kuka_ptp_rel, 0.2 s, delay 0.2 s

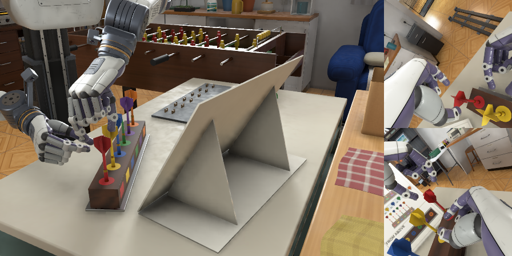R joints 4 34 -32 102 -34 -23 148, 583 -165 106, 62 73 -28, 76 -65 0, 7, tips 15 31 124, 15 63 126, 7 43 74, -10 40 66, -22 39 59. L joints 79 -10 -87 36 -83 49 136, 662 -168 167, 15 3 -99, -17 99 0, 28, tips 15 -17 124, 15 -76 125, 6 -44 74, -10 -41 66, -22 -39 59. Torso joints 726. Base. Camera 1279 -425 448, -72 57 -40, 62 78 0

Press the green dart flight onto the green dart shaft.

R: GRIP(7.8)
L: PTP_REL {A1 0.28, A2 -0.11, A3 0.07, A4 0.00, A5 0.01, A6 0.20, A7 0.20}
L: GRIP(28.0)
